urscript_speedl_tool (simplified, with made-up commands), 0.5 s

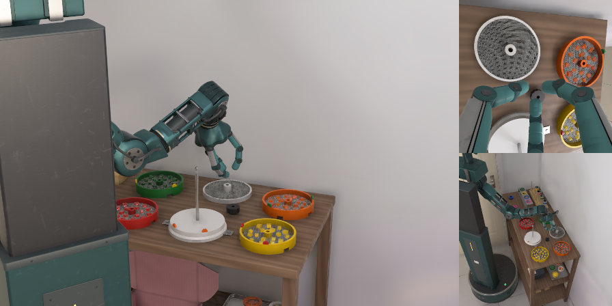R -4 721 1723, 35 92 15, 63 -12 -77, 23, tips 0 -20 152, 17 10 153, -17 10 153. Base. Camera 830, 0 37 93, 100 0 0

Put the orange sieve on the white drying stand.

speedl(in_tool([0.031, 0.068, 0.076, -0.13, -0.09, 0.17]), a=5)
rq_move(216)
set_thumb([0.000, 0.000, 0.000])
set_index([0.000, 0.000, 0.000])
set_middle([0.000, 0.000, 0.000])
set_base([0.000, 0.000, 0.002])
